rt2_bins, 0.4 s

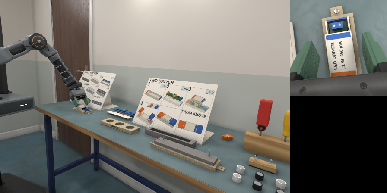R 360 408 57, 67 -22 -71, -31 -95 1, 67. Base. Camera 1179 -550 351, -34 92 -19, 93 35 5

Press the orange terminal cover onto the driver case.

0 128 128 157 128 128 128 73 128 128 128
